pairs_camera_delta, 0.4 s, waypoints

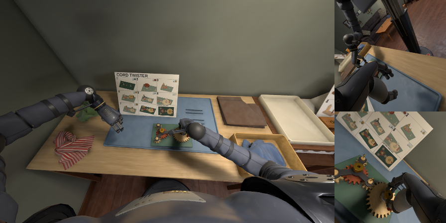R 93 120 686, -1 61 79, -12 -79 60, 19, tips 10 30 123, 24 64 125, 6 65 124, -10 43 56, -22 42 51. L -286 90 619, 0 61 79, -84 -43 33, 38, tips 15 -21 124, 24 -73 126, 6 -74 125, -10 -41 66, -21 -39 60. Camera 691, 0 -61 -79

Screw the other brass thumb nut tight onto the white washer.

R: position x=+2 y=+1 z=+0 rotation rx=+0.1 ry=+8.8 rz=+10.2 grip=-16 thumb thumb_x=+11 thumb_y=+19 thumb_z=-6 index index_x=-2 index_y=-9 index_z=-3 middle middle_x=+0 middle_y=-9 middle_z=-3 ring ring_x=+0 ring_y=+0 ring_z=+0 little little_x=+0 little_y=+0 little_z=+0 | L: position x=+0 y=+0 z=+0 grip=+1 thumb thumb_x=+0 thumb_y=+0 thumb_z=+0 index index_x=+0 index_y=+0 index_z=-1 middle middle_x=+0 middle_y=+0 middle_z=+0 ring ring_x=+0 ring_y=+0 ring_z=-1 little little_x=-1 little_y=+0 little_z=+0
